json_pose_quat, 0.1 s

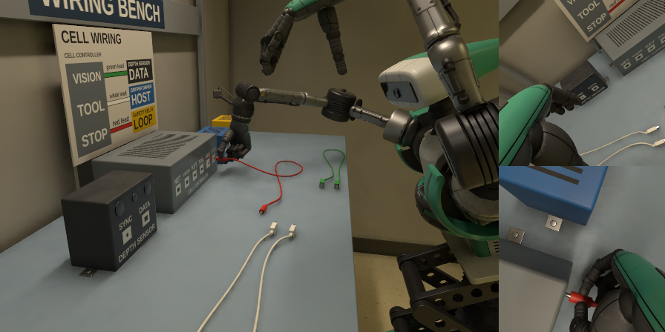R 719 -90 42, 36 63 -69, -10 -71 -70, 1, tips 17 35 106, 19 56 108, 6 45 62, -10 43 55, -22 42 50. L 452 308 340, 0 0 -100, -100 0 0, 96, tips 15 12 123, 21 -106 124, 4 -106 125, -13 -107 122, -28 -104 102. Base. Camera 408 945 370, 20 -93 -30, -98 -21 0
{"right": {"position": [0.719, -0.090, 0.042], "rotation": [0.362, -0.913, 0.114, -0.150], "gripper": 0.001, "thumb": [0.017, 0.035, 0.106], "index": [0.019, 0.056, 0.108], "middle": [0.006, 0.045, 0.062], "ring": [-0.010, 0.043, 0.055], "little": [-0.022, 0.042, 0.050]}, "left": {"position": [0.452, 0.308, 0.340], "rotation": [0.000, 0.707, -0.707, 0.000], "gripper": 0.096, "thumb": [0.015, 0.012, 0.123], "index": [0.021, -0.106, 0.124], "middle": [0.004, -0.106, 0.125], "ring": [-0.013, -0.107, 0.122], "little": [-0.028, -0.104, 0.102]}, "base": [0.000, 0.000, 0.000]}

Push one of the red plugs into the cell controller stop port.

{"right": {"position": [0.723, -0.090, 0.043], "rotation": [0.362, -0.912, 0.114, -0.151], "gripper": 0.000, "thumb": [0.018, 0.043, 0.102], "index": [0.020, 0.048, 0.104], "middle": [0.007, 0.045, 0.062], "ring": [-0.010, 0.043, 0.056], "little": [-0.022, 0.043, 0.050]}}
